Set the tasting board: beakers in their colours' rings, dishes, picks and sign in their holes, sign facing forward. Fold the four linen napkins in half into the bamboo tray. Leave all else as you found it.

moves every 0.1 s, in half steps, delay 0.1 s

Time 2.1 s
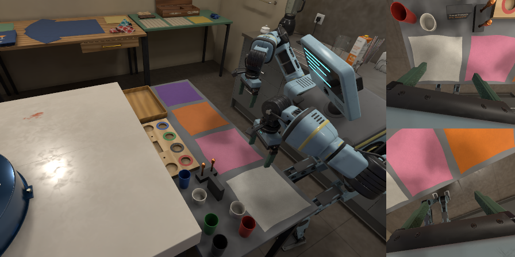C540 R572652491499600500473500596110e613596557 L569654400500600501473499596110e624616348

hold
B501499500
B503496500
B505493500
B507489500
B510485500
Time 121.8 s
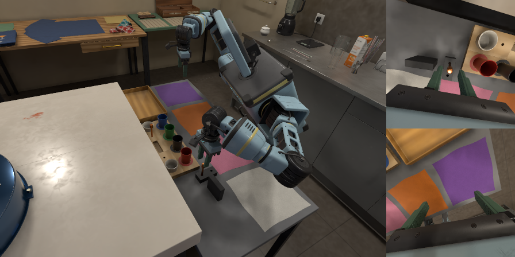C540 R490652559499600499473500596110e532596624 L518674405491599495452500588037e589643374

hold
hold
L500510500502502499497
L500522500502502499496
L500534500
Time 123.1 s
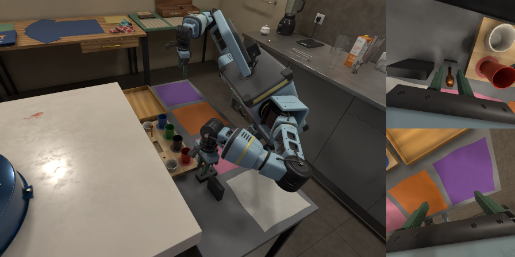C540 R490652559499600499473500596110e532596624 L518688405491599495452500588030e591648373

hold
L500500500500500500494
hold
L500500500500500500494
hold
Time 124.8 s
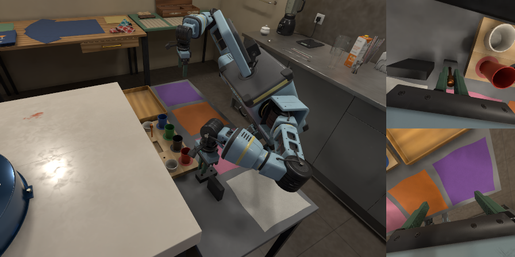C540 R490652559499600499473500596110e532596624 L518688405491599495452500588015e591648373

L500472500
L500466500
L498456501e490480502
L494450501e487478506
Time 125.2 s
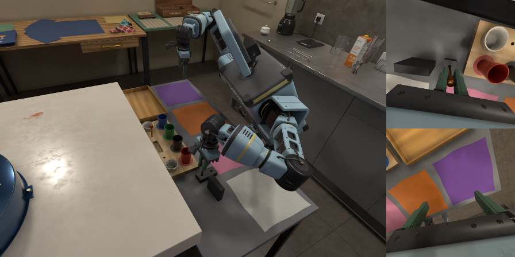C540 R490652559499600499473500596110e532596624 L518682405491599495452500588015e590646373

L477450497e474476510
L459456497e459480512
L441472496
L428488498
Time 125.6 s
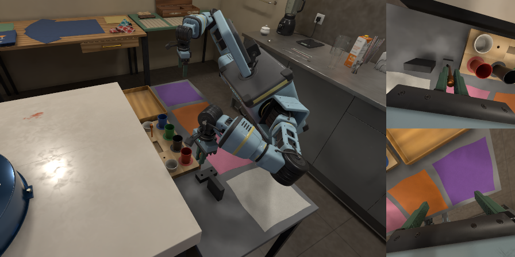C540 R490653559499600500473500596110e532596624 L513671404491600496452500588015e584641375

L424498502
L425498510
L430498525
L437500540
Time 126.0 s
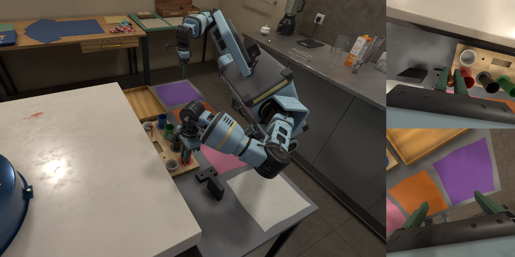C540 R490652559499600500473500596110e532596624 L497669405492600496452500588015e570640381

L445500552e446488536
L452500557e449488537
L458500557e451488538
L462502552
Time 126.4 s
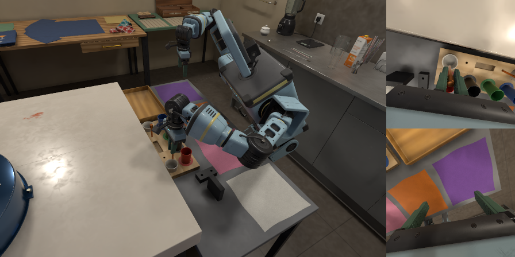C540 R490652559499600500473500596110e532596624 L484669416491600495452500588015e557637389

L468506545
L473514537
L482524524
L492532512
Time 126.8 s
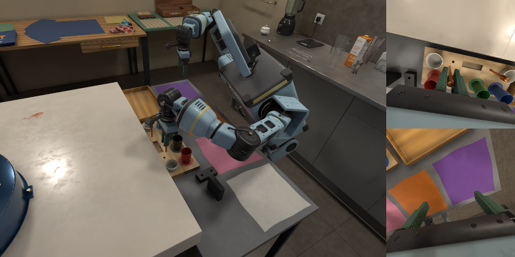C540 R490652559499600500473500596110e532596624 L477671426491600495452500588015e549637396

L497532503
L500526500
L500520500
L500514500
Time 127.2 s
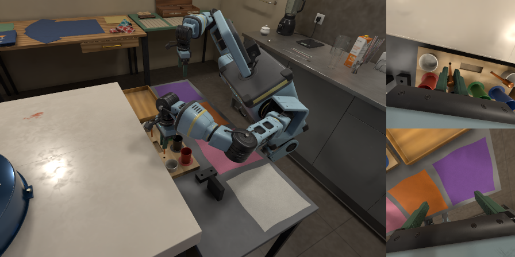C540 R490652559499600500473500596110e532596624 L476677427491600495452500588015e548640396

hold
hold
L500500500
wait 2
L500502500
L500504500
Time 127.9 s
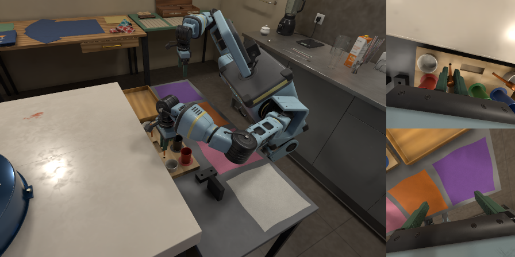C540 R490652559499600499473500596110e532596624 L476679427491599495452500588015e548641396

L500506500
L501510502
L501512502
L500512500
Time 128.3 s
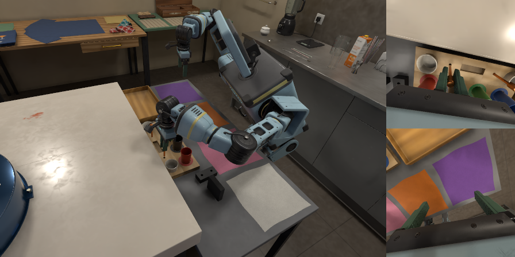C540 R490652559499600499473500596110e532596624 L476681428491599496452500588015e548642395

L500510500
L500510500
L500510500
L500512500
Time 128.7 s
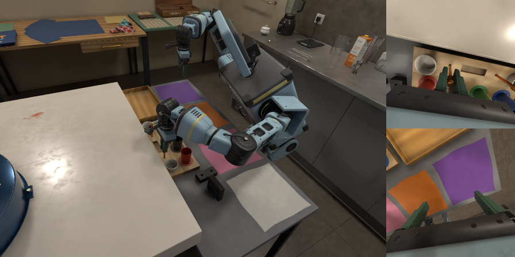C540 R490652559499600499473500596110e532596624 L476683428491599495452500588015e548643395

L500512500
L500512500
L500512500
L500510500
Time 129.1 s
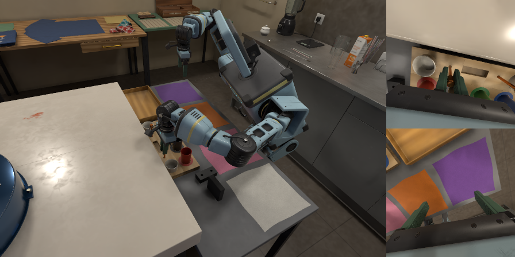C540 R490652559499600499473500596110e532596624 L476686428491599495452500588015e548644395

L500500500
hold
hold
hold
hold
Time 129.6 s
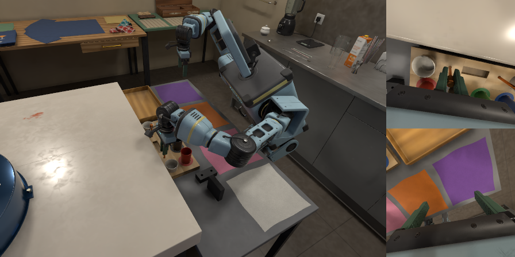C540 R490652559499600499473500596110e532596624 L476686428491599495452500588015e548645395

hold
L500500500500500500519
hold
hold
hold
